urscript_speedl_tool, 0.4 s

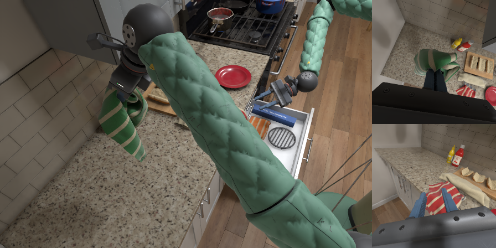R 261 778 750, -92 34 -19, -32 -38 87, 38. L -185 389 430, -49 85 18, 35 1 94, 4. Base. Camera 1366, -6 76 64, 100 8 0

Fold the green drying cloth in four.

speedl(in_tool([0.187, -0.033, 0.127, 0.25, 0.37, 0.46]), a=5) # right
rq_move(167) # right
speedl(in_tool([-0.031, 0.053, -0.013, -0.04, -0.26, 0.05]), a=5) # left
rq_move(253) # left
set_base([0.000, 0.000, 0.000])
